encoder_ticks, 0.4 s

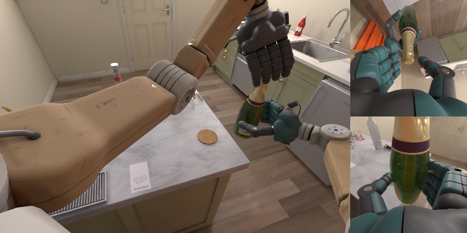R joints 49 9 41 87 -67 0, 733 14 168, 28 92 -26, 96 -28 6, 82, tips 0 -55 180, 43 52 184, 14 52 184, -14 52 184, -43 52 184. L joints 77 10 58 -142 108 53, 721 23 391, 23 -39 -89, 91 41 5, 53, tips 0 41 180, 43 -38 183, 14 -38 183, -14 -38 183, -43 -38 183. Torso joints 669. Camera 103 39 655, 66 35 -66, 47 -89 -1
2605,2155,2510,3032,1281,2049,82,0,-55,180,43,52,184,14,52,184,-14,52,184,-43,52,184,2920,2163,2706,427,3272,2650,53,0,41,180,43,-38,183,14,-38,183,-14,-38,183,-43,-38,183,669

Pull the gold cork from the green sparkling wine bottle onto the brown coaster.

2604,2156,2517,3031,1280,2054,67,0,-26,175,43,40,183,14,38,183,-14,40,183,-43,40,183,2918,2160,2705,423,3268,2649,25,0,25,180,43,-22,183,14,-22,183,-14,-22,183,-43,-22,183,669
